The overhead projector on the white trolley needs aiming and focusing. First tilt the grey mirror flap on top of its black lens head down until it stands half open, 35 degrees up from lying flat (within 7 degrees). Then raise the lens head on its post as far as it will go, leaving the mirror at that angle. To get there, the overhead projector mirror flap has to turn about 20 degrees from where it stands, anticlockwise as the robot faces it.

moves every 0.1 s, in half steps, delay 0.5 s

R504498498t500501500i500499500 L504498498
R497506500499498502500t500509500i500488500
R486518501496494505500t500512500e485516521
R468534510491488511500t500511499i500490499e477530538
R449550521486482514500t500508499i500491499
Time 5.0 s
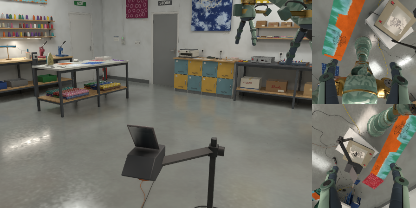C514 R562503455500600500519500402083t500451596i500549597e616492462 L564510373500600500481500598083t500550596i500451597e610489336

R438562524485480519500t500507500i500496500
R436564525484478523500t500504500i500499500
R437564526484478526500t500504501i500485499
R438564524485480524500t500499500i500497500
R441564519487482525500t500501500
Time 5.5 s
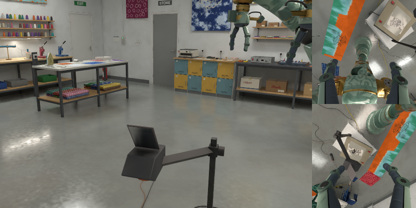C514 R556509457495600495526496403062t500463596i500536597e614495466 L564510373500600500481500598083t500550596i500451597e610489336

R442564514487482528500i500505500 L503500497
R444564511487484528500t500501500
R447562508489484530500
R451562506487486531500
R452562505487486531500
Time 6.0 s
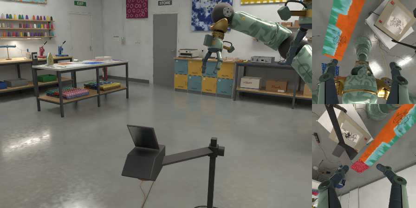C514 R538527464477595477546490412048t500468597i500527597e607508477 L564510373500600500481500598083t500550596i500451597e610489336

R452562502490486531500
R453560500490488531500
R457556501489488532500
R458554504490488531500
R466544506492492525500
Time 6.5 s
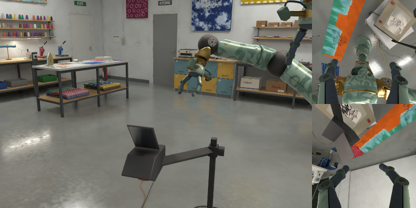C514 R522545467457582462560495421051t500469597i500531597e603522484 L564510373500600500481500598083t500550596i500451597e610489335

R479528503495496519500
R490514500497498510500
R498504499499498504500
hold
hold
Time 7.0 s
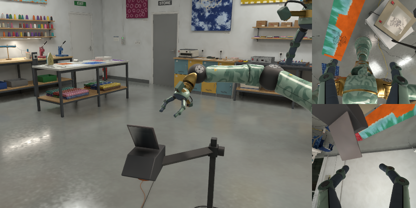C514 R508560468442563449569506428051t500469597i500531597e597534487 L564510373500600500481500598083t500550596i500451597e610489335

hold
hold
R507496495
R508494494
hold
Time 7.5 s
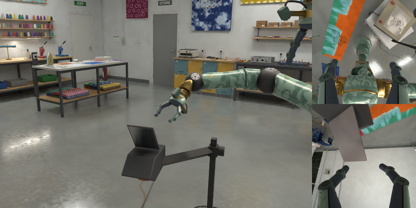C514 R505563469438558447570510429051t500469597i500531597e595536486 L564510373500600500481500598083t500550596i500451597e610489335

hold
hold
R499506489
R491514477
R481524464
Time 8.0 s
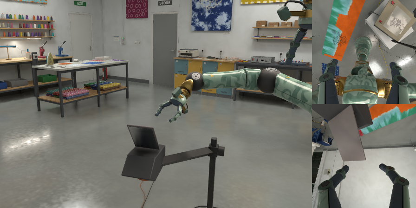C514 R506563468438558447570510429051t500469597i500531597e596536486 L564510373500600500481500598083t500550596i500451597e610489335

R473534454
R477534455
R483528460
R489526463
R492528462
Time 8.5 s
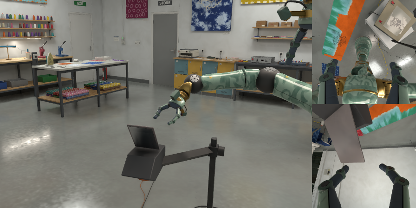C514 R504565465438558447570509429051t500469597i500531597e594536486 L564510373500600500481500598083t500550596i500451597e610489335

R494528466
R495524475
R498514483t500503500
R500506490
Rt500503501
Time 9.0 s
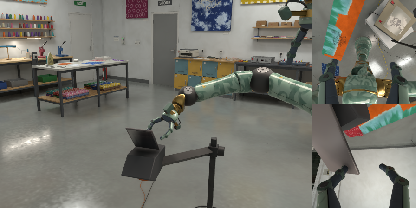C514 R498574455438557447570510429052t500467596i500531597e587535481 L564510374500600500481500598083t500550596i500451597e610489335

R502500494t500504501
hold
hold
R510492503496500505500t500505501
R520484514494502511500
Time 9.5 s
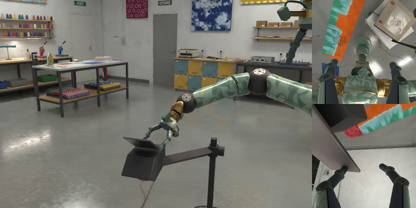C514 R497578451438557447569510429052t500467596i500531597e584536480 L564510373500600500481500598083t500550596i500451597e610489335

R540476533492506519500t500503500
R562476551488510527500t500499499
R578492553487514531500t500497499
R583510547487514531500e609622535
R585522544490516531500
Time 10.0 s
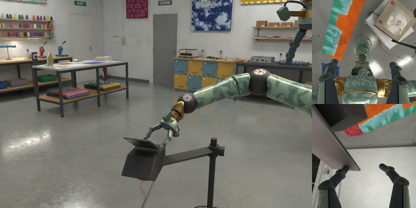C514 R497577452436555447569511428049t500470597i500531597e585536480 L563510373500600500481500598083t500550596i500451597e610489335

R591532546494520529500
R593538545496524527500
R592542542495526525500
R591544541499526520500
R589546540503526518500
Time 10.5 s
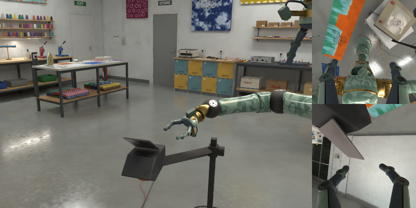C514 R514576465419531450557519420050t500469596i500531597e609556492 L564510374500600500481500598083t500550596i500451597e610489335

R590548538504528517500
R589548537504532514500
R586548540507534511500
R584548540508534506500
R579546542509534505500
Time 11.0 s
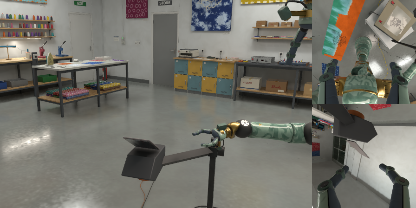C514 R538587478405510470531527409051t500469596i500531597e639583483 L564510373500600500481500598083t500550596i500451597e610489335

R573542544510534503500
R560540550511536499500
R546536551510534498500
R527524543508526499500
R511512530506516499500
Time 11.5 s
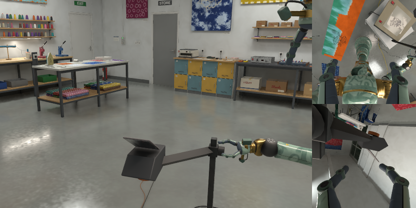C514 R561600489400501501500535406051t500469596i500531597e657599459 L564510373500600500481500598083t500550596i500451597e610489336

R504506517
R503500505501502498500
hold
R503498497
hold
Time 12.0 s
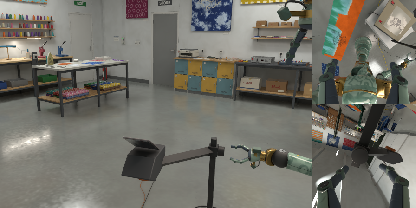C514 R573609502404500528474543414051t500469596i500531597e658605445 L564510373500600500481500598083t500550596i500451597e609489336

R501498498
R500498500
R487498503
R475498505
R470498509
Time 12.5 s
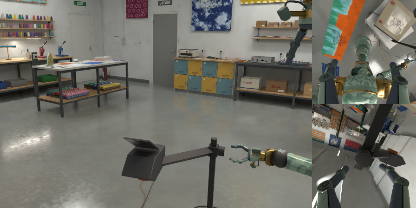C514 R573610504405500530473544415051t500469596i500531597e658605445 L564510373500600500481500598083t500550596i500451597e610489336

R471498510
R476498507
R485498503
R494498501
R497498500
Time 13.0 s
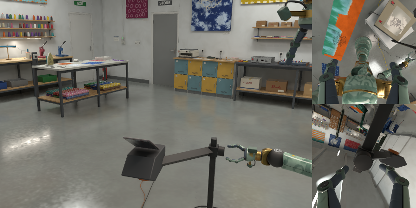C514 R569610505405500530473544414051t500469596i500531597e656606447 L564510373500600500481500598083t500550596i500451597e610489336

hold
hold
hold
hold
hold
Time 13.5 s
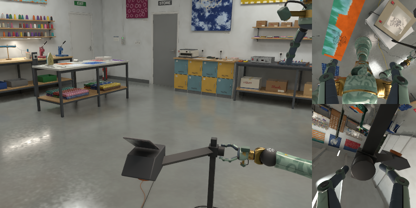C514 R564610507405500530473544415051t500469596i500531597e652606451 L564510373500600500481500598083t500550596i500451597e610489336

R501498498
hold
hold
hold
Rt500505500i500495500
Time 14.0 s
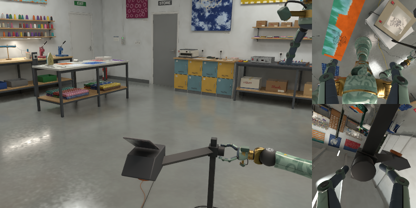C514 R564610507405500530473544415051t500469596i500531597e652606452 L564510373500600500481500598083t500550596i500451597e610489336

hold
Rt500505500i500495500
Rt500505500i500495500
Rt500504500i500495500
Rt500505500i500495500
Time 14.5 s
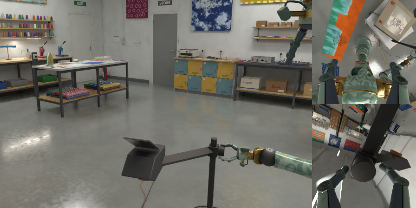C514 R563610507405500530473544415051t500469596i500531597e652606452 L564510373500600500481500598083t500550596i500451597e610489336

Rt500499500i500495500
Rt500501500i500499500
Rt500513497i500482495
Rt500526490i500467483
Rt500533483i500459471
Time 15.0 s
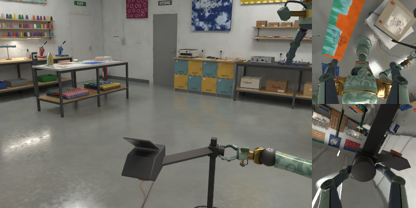C514 R564610507405500530473544415036t500476596i500523597e652606452 L564510373500600500481500598083t500550596i500451597e610489336

Ri500460472
R503498497495500503500t500532483i500459471
R503498497485500506500
R503496497468500510500
R504492498448500516500
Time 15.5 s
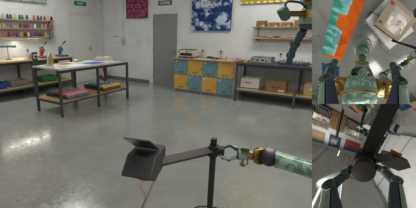C514 R563610507405500530473544414032t500478596i500520596e652606452 L564510373500600500481500598083t500550596i500451597e610489336

R504488498431500521500
R503486497420502525500
R504486498416502527500
R504486498415500528500
R503486497415500528500
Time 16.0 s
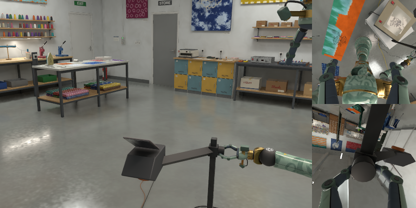C514 R563609507405500530471527408031t500478596i500520596e652605452 L564510373500600500481500598083t500550596i500451597e610489336

R503486497415500528500
R504486498413500527500
R504486498413500527500
R504486498413502527500
R503486497415502528500
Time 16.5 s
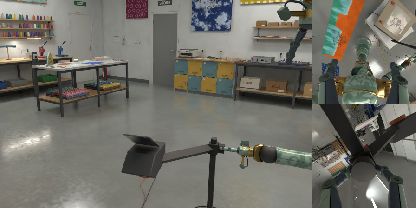C514 R563607507405500530473452417031t500478596i500520596e657599458 L564510373500600500481500598083t500550596i500451597e610489336

R504488498415500528500
R504488498413500527500
R503486497413500527500
R503486497415500528500
R504486498415500528500
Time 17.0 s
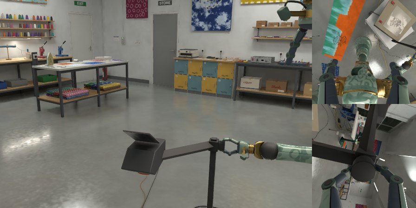C514 R563603507405501531493403479031t500478596i500520596e659594463 L564510373500600500481500598083t500550596i500451597e610489335

R503486497413500527500
R503488497419500526500
R504490498430500523500
R503494497445500517500
R503496497459500513500
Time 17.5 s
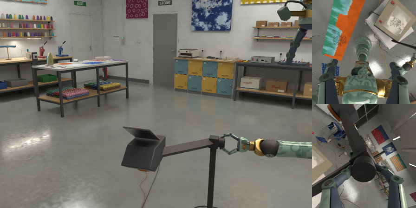C514 R563601507405500530517418554031t500478596i500520596e660591466 L564510373500600500481500598083t500550596i500451597e610489335

R503498497475500508500
hold
R504498498496500502500
hold
hold
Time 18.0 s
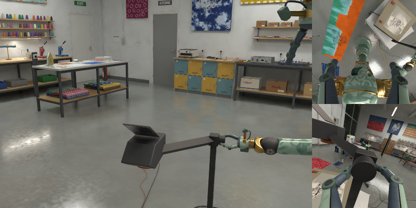C514 R563599507405500530529470591031t500479596i500520596e661588468 L564510373500600500481500598083t500550596i500451597e610489335

R505498497t500517494i500475490
R509498495t500499500i500499500
R516498493t500498500i500502500
R525498492t500496500i500503500
R540498486t500490500i500509500
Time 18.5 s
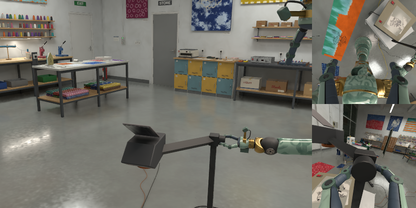C514 R563598507405500530529477593031t500479596i500520596e661588468 L564510373500600500481500598083t500550596i500451597e610489336

R551498482t500480500i500521499
R558498483t500483501i500518500
R556498482t500490500
R547498484i500503500e532482474
R532498490
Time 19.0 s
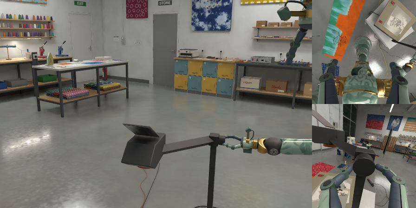C514 R567599506405500530529478593038t500475596i500524597e664587467 L564510373500600500481500598083t500550596i500451597e610489335

R516498493
R505498497
hold
hold
hold
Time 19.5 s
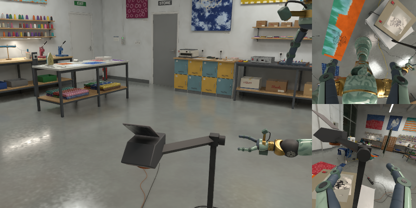C514 R580599502405500530529478593074t500457596i500543597e674580460 L564510373500600500481500598083t500550596i500451597e610489336

hold
hold
hold
hold
hold
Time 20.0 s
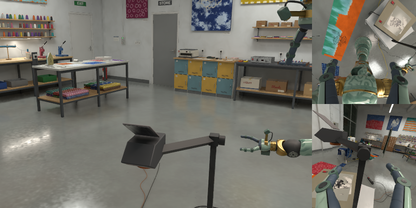C514 R581598501405500530529478593074t500457596i500543597e675579459 L564510373500600500481500598083t500550596i500451597e609489336

hold
hold
hold
hold
hold
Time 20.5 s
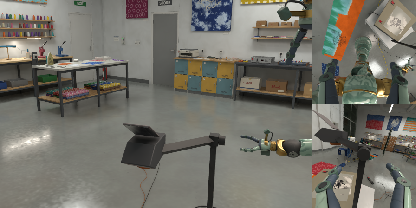C514 R581598501405500530529478593074t500457596i500543597e675580459 L564510373500600500481500598083t500550596i500451597e609489336

hold
hold
hold
hold
hold
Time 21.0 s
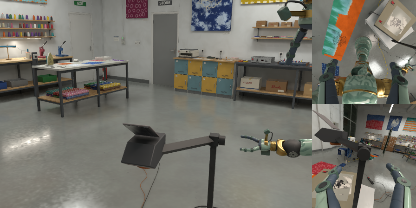C514 R581598501405500530529478593074t500457596i500543597e675580459 L564510373500600500481500598083t500550596i500451597e609489336

done
